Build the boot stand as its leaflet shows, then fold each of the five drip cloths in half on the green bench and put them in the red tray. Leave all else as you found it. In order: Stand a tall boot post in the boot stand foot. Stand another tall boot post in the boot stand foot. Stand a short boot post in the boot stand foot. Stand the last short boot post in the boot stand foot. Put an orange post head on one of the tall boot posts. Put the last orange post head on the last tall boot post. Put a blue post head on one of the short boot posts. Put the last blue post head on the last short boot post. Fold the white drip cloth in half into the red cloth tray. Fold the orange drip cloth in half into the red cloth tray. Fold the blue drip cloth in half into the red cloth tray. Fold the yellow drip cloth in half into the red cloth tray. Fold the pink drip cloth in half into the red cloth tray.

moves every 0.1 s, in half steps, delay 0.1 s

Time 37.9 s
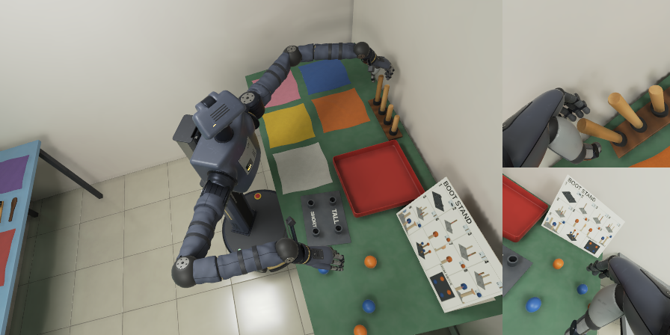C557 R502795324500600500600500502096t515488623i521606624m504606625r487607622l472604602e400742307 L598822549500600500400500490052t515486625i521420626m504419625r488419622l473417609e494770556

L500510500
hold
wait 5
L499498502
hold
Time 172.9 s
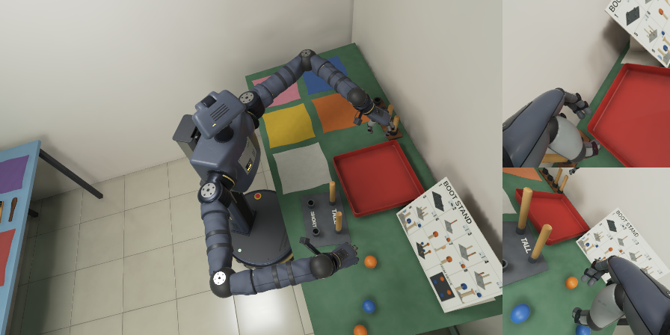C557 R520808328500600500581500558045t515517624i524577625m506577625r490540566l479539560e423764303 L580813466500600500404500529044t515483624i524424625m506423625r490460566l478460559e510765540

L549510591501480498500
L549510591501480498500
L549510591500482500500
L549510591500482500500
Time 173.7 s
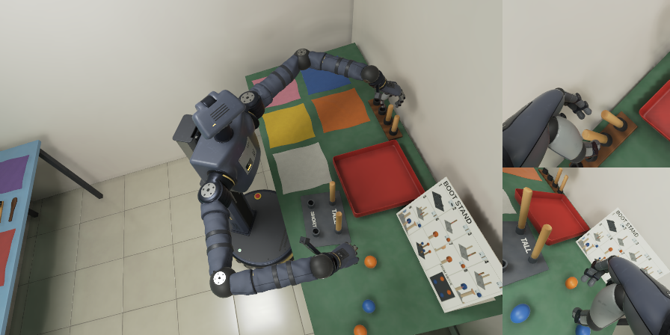C557 R520808328500600500581500558045t515517624i524577625m506577625r490540566l479539560e423764303 L601818505500600500400500502044t515483624i524424625m506423625r490460566l478460559e506768546

L520534537501492498500e506512496
L512538519501496498500
L503536508500498500500
L501526503
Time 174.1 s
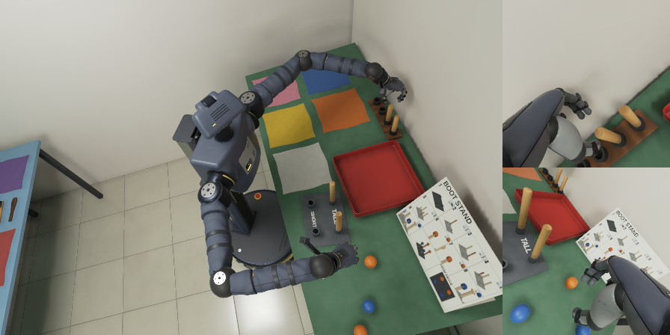C557 R520808328500600500581500558045t515517624i524577625m506577625r490540566l479539560e423764303 L606824515500600500400500495044t515483624i524424625m506423625r490460566l478460559e507770545

L498514499
hold
L500500500
hold
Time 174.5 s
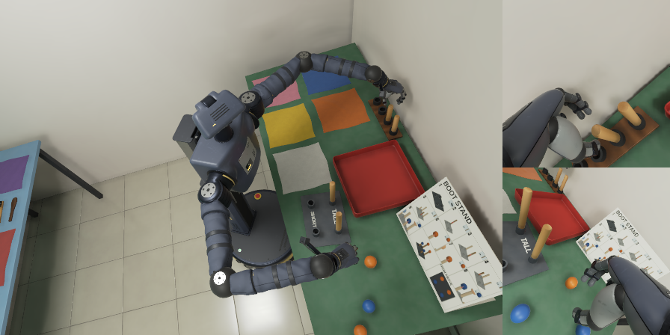C557 R520808328500600500581500558045t515517624i524577625m506577625r490540566l479539560e423764303 L606828515500600500400500495044t515483624i524424625m506423625r490460566l478460559e507771544

hold
L500508500
L498516499
L498524499
L500532500
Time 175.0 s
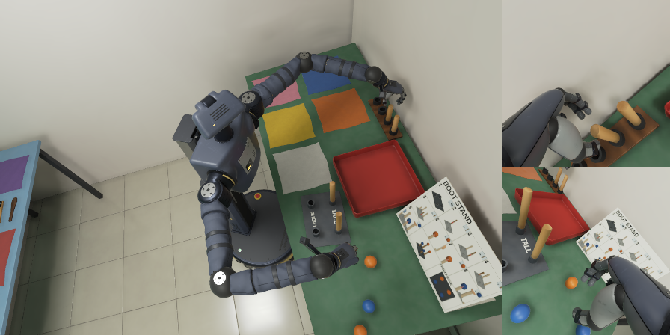C557 R520808328500600500581500558045t515517624i524577625m506577625r490540566l479539560e423764303 L606830515500600500400500495044t515483624i524424625m506423625r490460566l478460559e507772544

L500542500
L500550500
L499554502
L499552502
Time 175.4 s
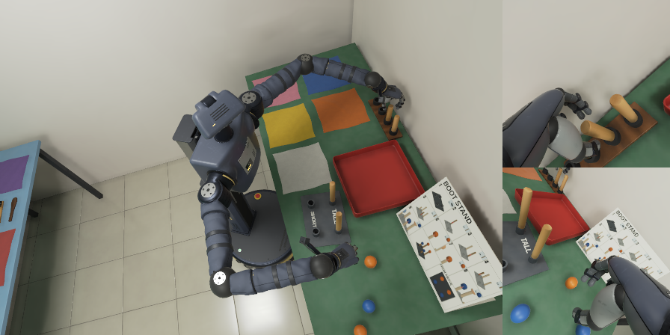C557 R520808328500600500581500558045t515517624i524577625m506577625r490540566l479539560e423764303 L606838515500600500400500495044t515483624i524424625m506423625r490460566l478460559e508774543

L500546500
L500538500
L498528499
L500518500
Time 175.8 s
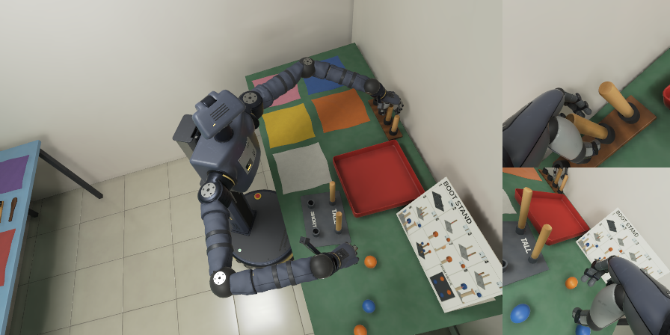C557 R520808328500600500581500558045t515517624i524577625m506577625r490540566l479539560e423764303 L606849515500600500400500495044t515483624i524424625m506423625r490460566l478460559e509778542

L499510502
hold
hold
hold
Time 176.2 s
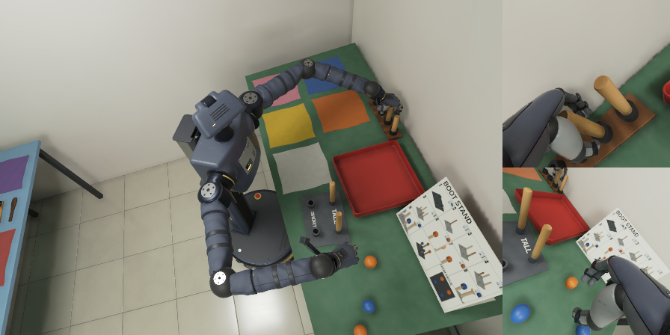C557 R520808328500600500581500558045t515517624i524577625m506577625r490540566l479539560e423764303 L605851515500600500400500495044t515483624i524424625m506423625r490460566l478460559e509779541

Lt500495500i500504500m500505500
hold
Lt500495500i500504500
Lt500496500i500504500m500505500
Lt500496500m500505500
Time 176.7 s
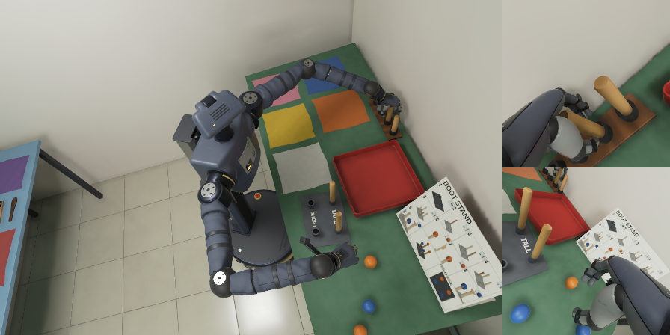C557 R520808328500600500581500558045t515517624i524577625m506577625r490540566l479539560e423764303 L606851515500600500400500495035t515478624i524428625m506428625r490460566l478460559e509779541

Lt500496500i500504500
Lt500496500i500503500m500505500
Lt500496500i500503500m500505500
Lt500495500i500503500
